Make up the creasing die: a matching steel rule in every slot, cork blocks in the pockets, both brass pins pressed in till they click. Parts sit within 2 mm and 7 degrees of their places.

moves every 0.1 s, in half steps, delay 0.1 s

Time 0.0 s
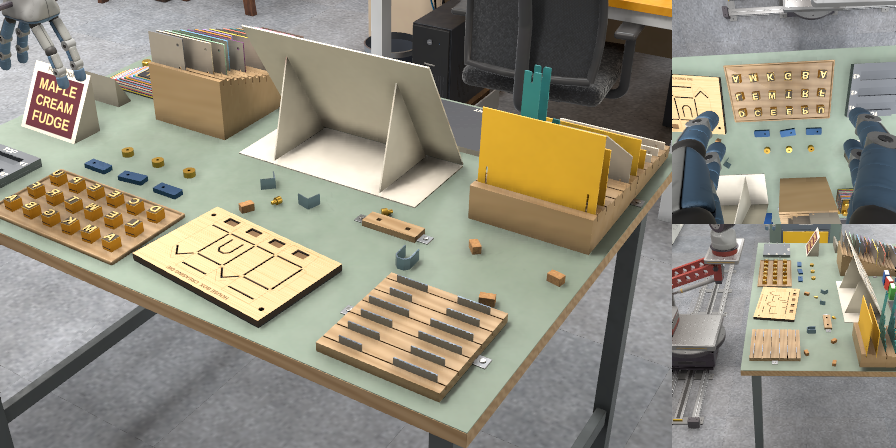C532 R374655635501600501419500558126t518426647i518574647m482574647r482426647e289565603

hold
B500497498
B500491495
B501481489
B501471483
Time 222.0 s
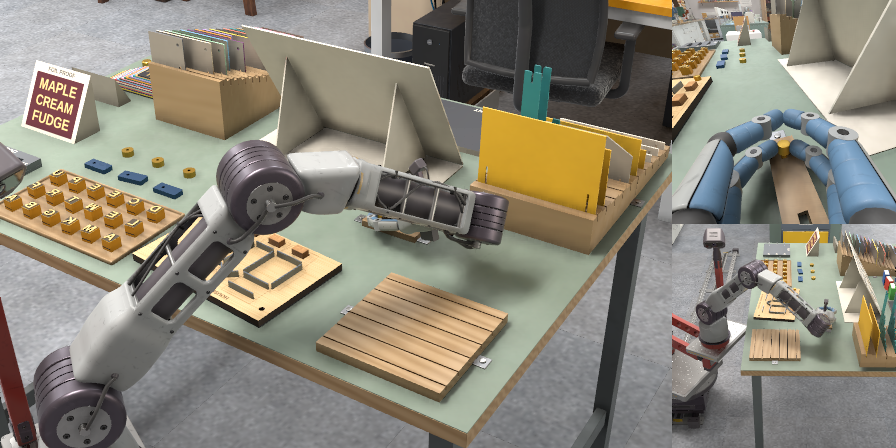C532 R516719622438531572576500565000t518493646i518506646m482512647r482486647e471668548

R502502496
hold
R500500500
hold
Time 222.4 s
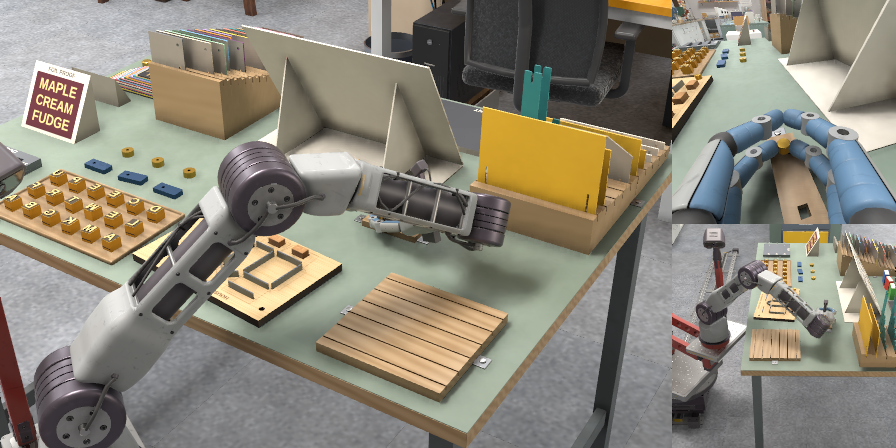C532 R517719621438531573576500565000t518494646i518506646m482512647r482486647e472668547

hold
Rt500502499
Ri500497499
Rt500498500i500501499m500497498r500503498
Rt500491500i500509500m500503499r500498499
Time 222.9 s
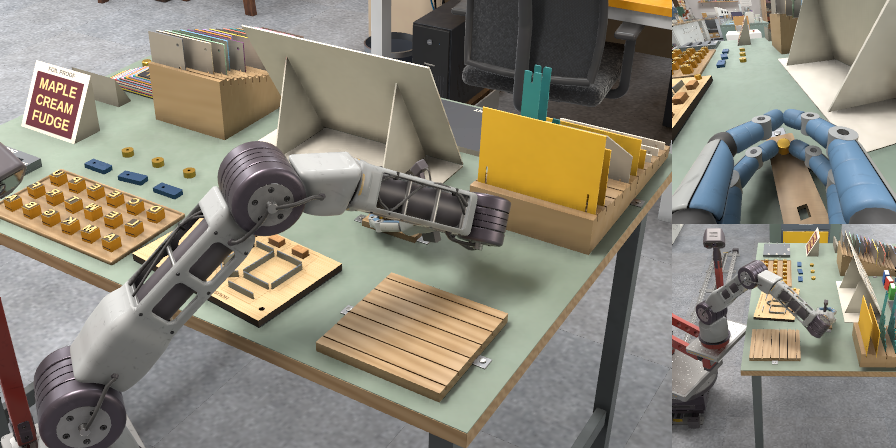C532 R517719621438531572576500565000t518493646i518507646m482512647r482486647e472668547

Rt500487501i500513501m500507500r500495500
Rm500507500r500494500
hold
Ri500503500r500498500
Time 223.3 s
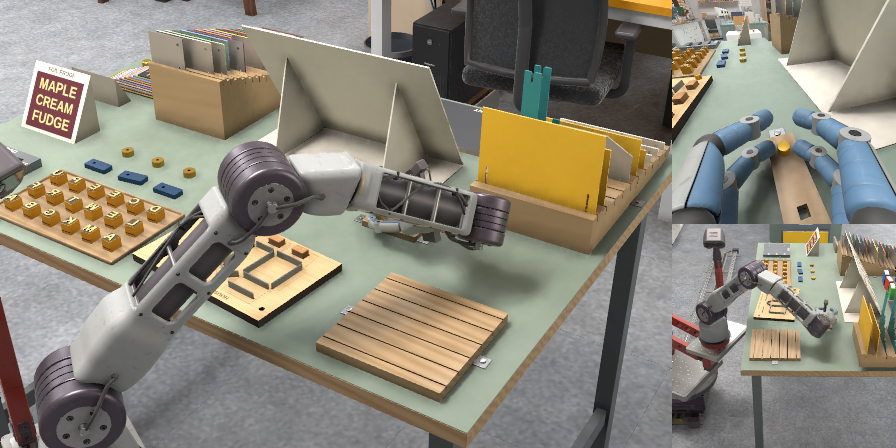C532 R517719621438531572576500565021t518481647i518518647m482518647r482482647e472668547

hold
R500498500
R500494500
R500490500
R500484500
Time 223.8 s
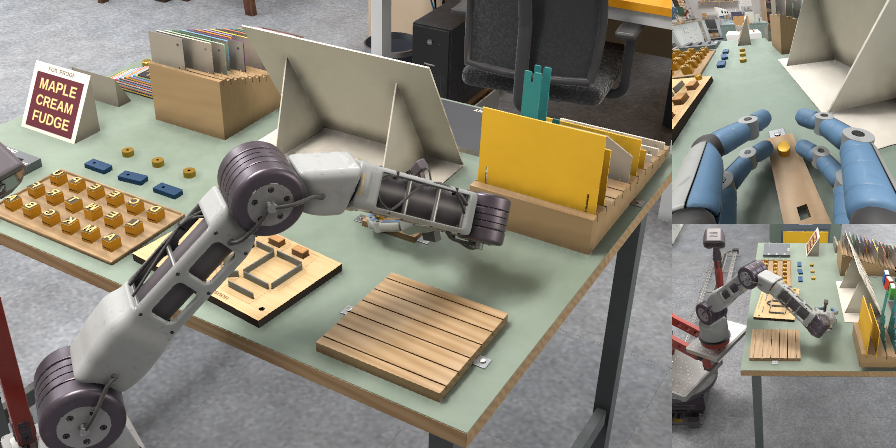C532 R517719621438531572576500565024t518480647i518520647m482520647r482480647e471668547

R500482500498500499500
R502488501490496493500
R502496501481490485500
R504500502466480470500
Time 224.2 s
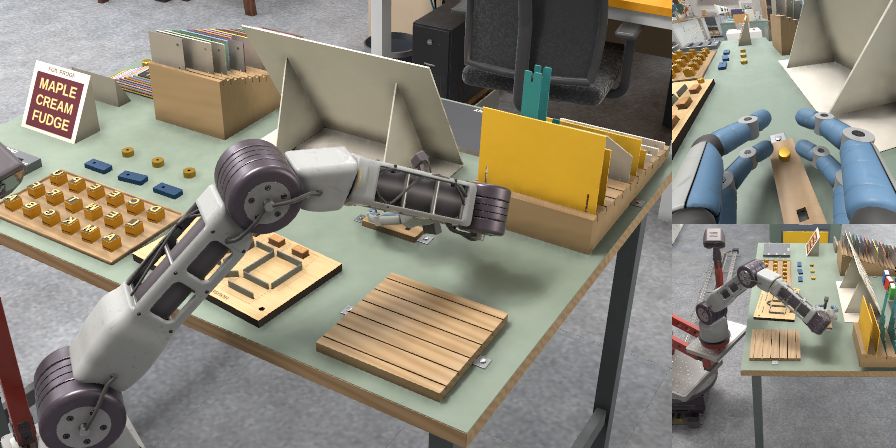C532 R517716621438534571575500566024t518480647i518520647m482520647r482480647e470667547

R505502503452474454500
R506502506448472444500
R504500505449470438500
R503502504451470435500
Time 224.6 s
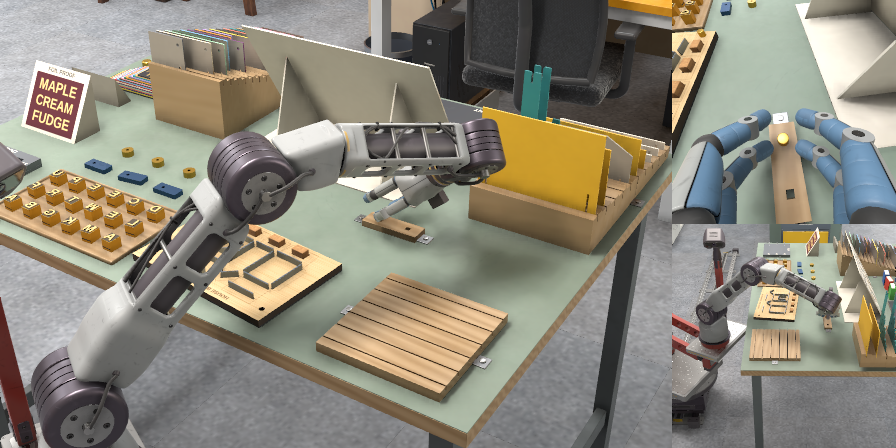C532 R518717621445570545563501577024t518480647i518520647m482520647r482480647e467666554

R501502503456470430500
R501504503461470429500
R499504502467472434500
R499504502477478451500
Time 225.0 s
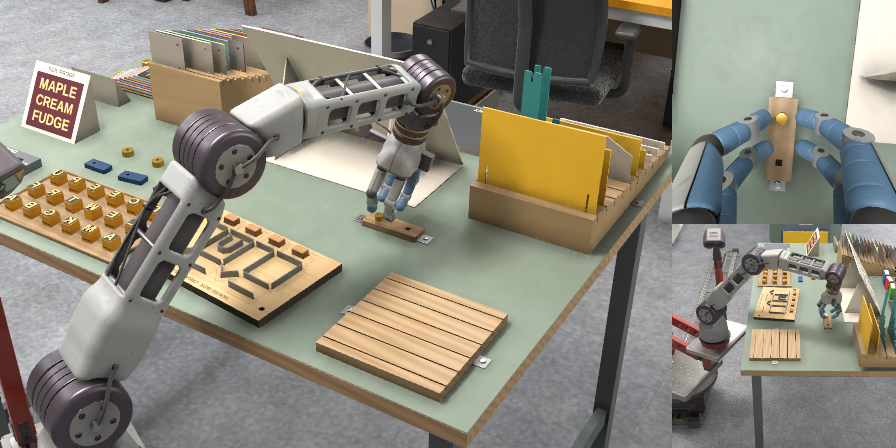C532 R520718621483598509546500589024t518480647i518520647m482520647r482480647e454659561

R499504502487486470500
R500502500494494485500
R498500499
hold
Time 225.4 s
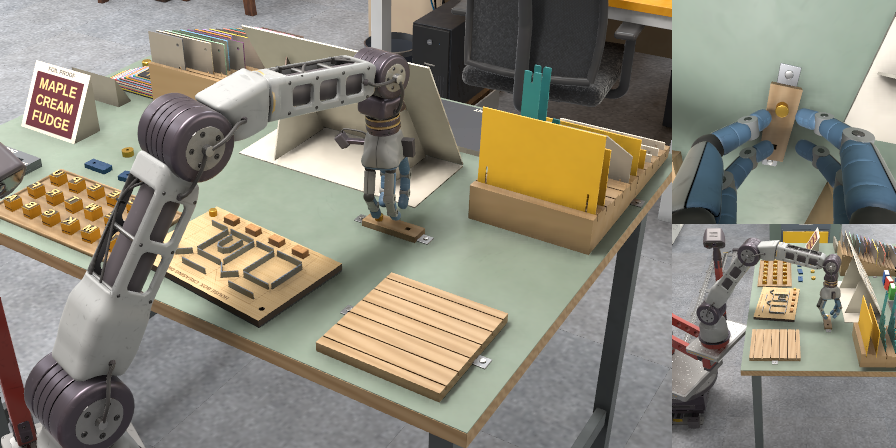C532 R520719621508600497535500594024t518480647i518520647m482520647r482480647e444654561

hold
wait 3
R500502500
hold
hold
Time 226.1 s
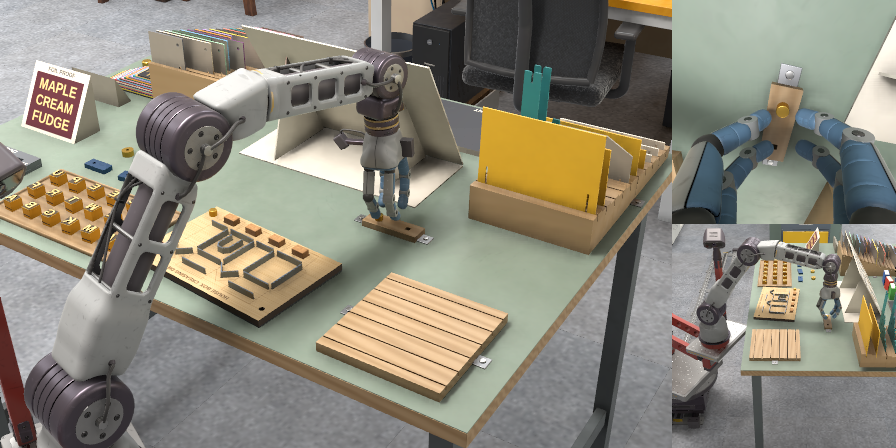C532 R520719621508600497535500593024t518480647i518520647m482520647r482480647e444654561

R500502500
R498512499
R498520499
R498518499
R498512499t500503500i500498500m500498500r500502500
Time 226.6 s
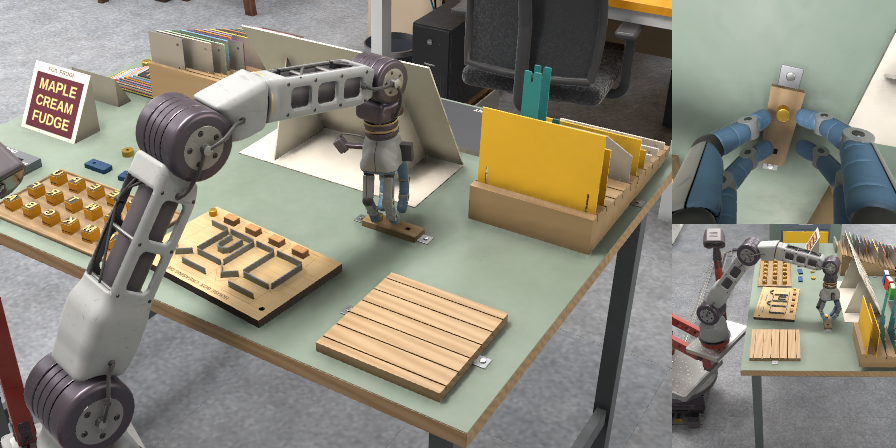C532 R520721621508600497536500593024t518480647i518520647m482520647r482480647e444654561

Rt500506500i500495500m500495500r500505500
Rr500505500
Rt500506500m500495500r500505500
Rt500506500i500495500m500495500r500505500
